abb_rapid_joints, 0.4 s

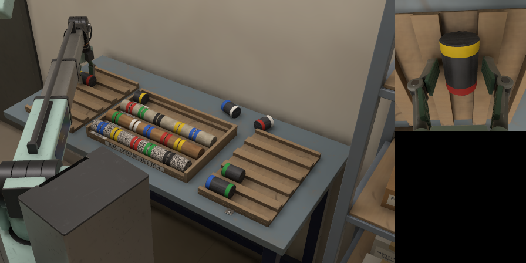R joints 46 89 221 221 0 -89 -52, 683 -644 20, 0 0 -100, 12 -99 0, 60. Torso joints 643. Base. Camera -827 426 1082, 52 -61 -60, -76 -65 1
MoveAbsJ [45.5,89.4,220.9,220.9,0.1,-89.3,-52.3], vmax, fine, tool0;
g_MoveTo 59.7;
Set_torso [642.9];
Set_base [0.0,0.0,0.0];

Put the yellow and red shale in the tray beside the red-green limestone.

MoveAbsJ [45.5,89.3,221.0,221.0,0.1,-89.2,-52.3], vmax, fine, tool0;
g_MoveTo 34.7;
Set_base [-0.1,0.0,0.0];
